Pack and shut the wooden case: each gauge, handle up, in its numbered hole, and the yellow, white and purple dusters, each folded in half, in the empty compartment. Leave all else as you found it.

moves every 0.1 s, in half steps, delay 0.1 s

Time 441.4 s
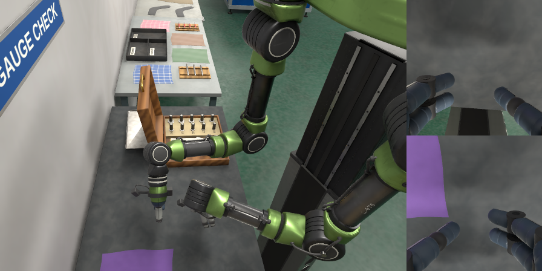C541 R476717393501600500488500599030t500476646i512523647m488523647e554666444 L519717393524597504489499599042t500530645i512471646m488471646e590665348

R488506492t500495500i500505500m500505500
R474512486500500503500
R453522474500500506500t500495500
R438530466499500508500
R426536461499500508500t500499500m500501500
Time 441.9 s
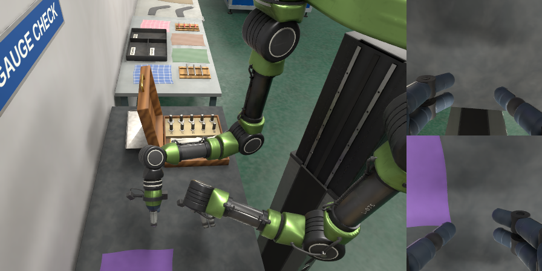C541 R469720390498600500488500599040t500471646i512528647m488528647e547666441 L519717393524597504489499599042t500530645i512471646m488471646e590665348

R422538459498500510500
R422538459498500510500
R425536460498500510500
R425536460498500510500
R425536460498498510500
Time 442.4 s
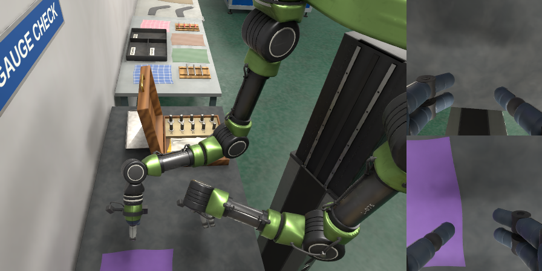C541 R454728382493600499488500599041t500470646i512528647m488528647e536665436 L519717393524597504489499599042t500530645i512471646m488471646e590665348

R430534463499498508500
R437528468499500508500
R451522474
R466514482
R481508490498500504500
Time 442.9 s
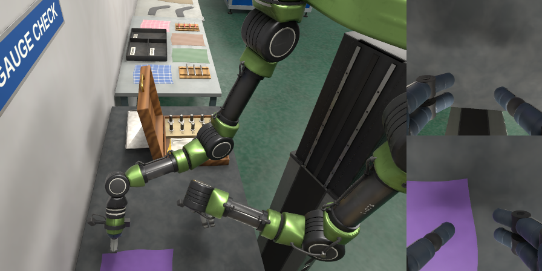C541 R439735374488599499488500599041t500470646i512528647m488528647e520660428 L519717393524597504489499599042t500530645i512471646m488471646e590665348

hold
hold
hold
hold
R502502496500500497500
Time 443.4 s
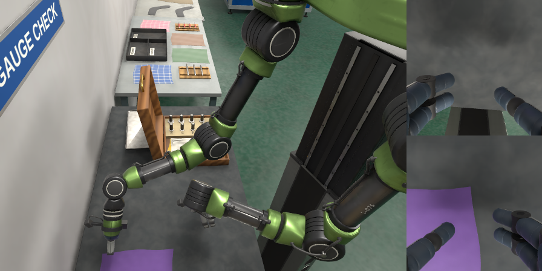C541 R438736374487599498488500599041t500470646i512528647m488528647e519659428 L519717393524597504489499599042t500530645i512471646m488471646e590665348

R501508492502500496500
R498514486502500493500
R497520481501500492500
R496522480501500489500
R496524480501500489500
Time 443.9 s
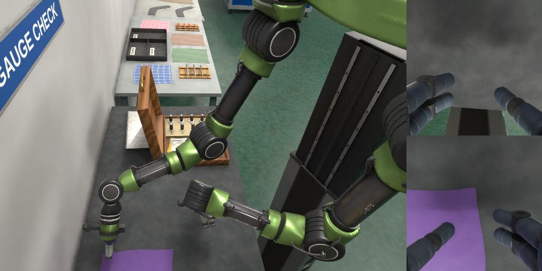C541 R437739371492600499488500599041t500470646i512528647m488528647e513657425 L519717393524597504489499599042t500530645i512471646m488471646e590665348

R494524481502500490500
R495524483502500490500
R498522486501500492500
R498520491500500494500
R499516496499500496500
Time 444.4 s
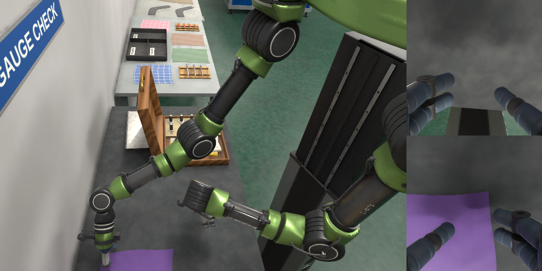C541 R436745367499600500488500599041t500470646i512528647m488528647e503650419 L519717393524597504489499599042t500530645i512471646m488471646e590665348

R500512497500500497500
R502506499
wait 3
R503498500
R503502500
hold
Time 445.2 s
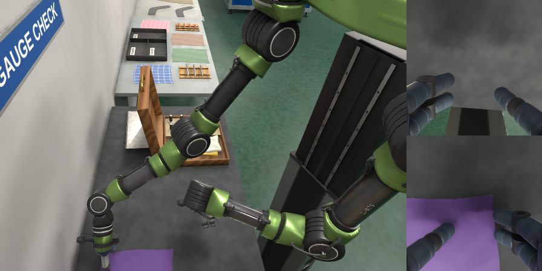C541 R435747367501600500488500599041t500470646i512528647m488528647e500648417 L519717393524597504489499599042t500530645i512471646m488471646e591665348

R503504500
R503504500
R503504500
R503502500
R503502500
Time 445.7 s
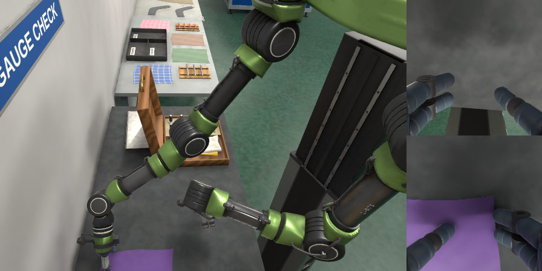C541 R435748367501600500488500599041t500470646i512528647m488528647e499647417 L519717393524597504489499599042t500530645i512471646m488471646e590665348

R503504500
R503498500
hold
hold
hold
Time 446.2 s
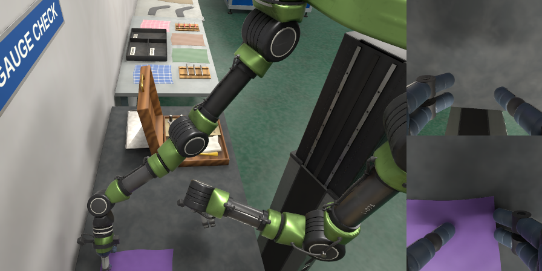C541 R435748367501600500488500599040t500471645i512528647m488528647e499646417 L519717393524597504489499599042t500530645i512471646m488471646e590665348

hold
hold
R503498503t500499500
hold
R503500503
hold
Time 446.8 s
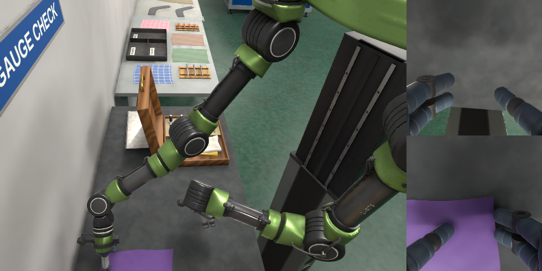C541 R435748367501600500488500599041t500470645i512528647m488528647e499647417 L519717393524597504489499599042t500530645i512471646m488471646e590665348

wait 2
Rt500505500i500495500m500495500
hold
Ri500495500m500495500
Rt500505500i500495500m500495500
Rt500505500i500495500m500495500
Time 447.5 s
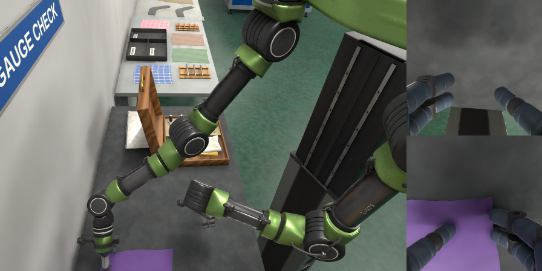C541 R435748367501600500488500599034t500472646i512523647m488523647e499646417 L519717393524597504489499599042t500530645i512471646m488471646e590665348

Rt500506500i500495500m500495500
Rt500501500i500495500m500495500
Ri500495500m500495500
Ri500495500m500495500
Ri500495500m500495500
